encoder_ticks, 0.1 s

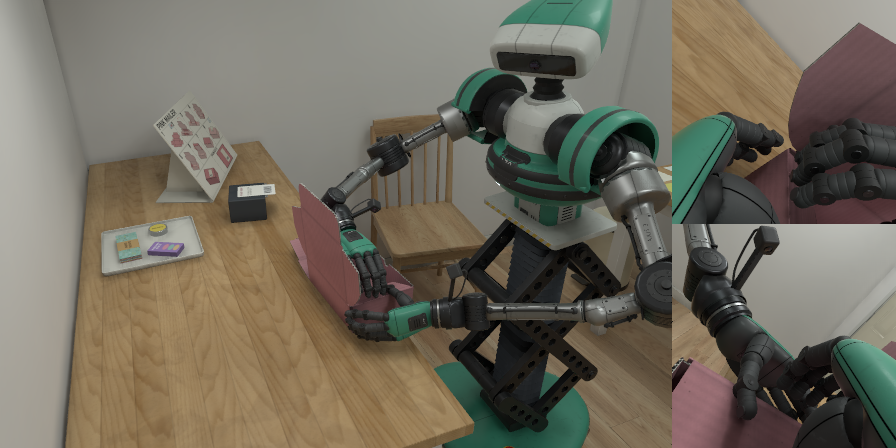R joints 64 21 -66 72 115 -55 -66, 508 94 935, -4 45 -89, -5 89 45, 53, tips 15 14 124, 21 82 125, 4 82 125, -13 83 121, -28 85 109. L joints 29 59 -59 108 120 16 26, 524 114 917, 37 -92 -13, -91 -39 12, 95, tips 21 4 124, 21 -106 124, 4 -107 125, -13 -107 122, -28 -104 102. Torso joints 280. Base. Camera 907 963 1605, -30 -83 -47, -93 36 -2
2781,2284,1296,2870,3359,1425,1292,53,15,14,124,21,82,125,4,82,125,-13,83,121,-28,85,109,2382,2719,1381,3278,3418,2230,2349,95,21,4,124,21,-106,124,4,-107,125,-13,-107,122,-28,-104,102,280,0,0,2048

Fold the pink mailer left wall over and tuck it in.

2846,2258,1218,2851,3299,1423,1374,56,15,11,124,21,82,125,4,82,125,-13,82,121,-28,85,109,2394,2725,1342,3295,3463,2302,2305,96,9,6,123,21,-107,124,4,-107,125,-13,-107,121,-29,-104,102,280,0,0,2048
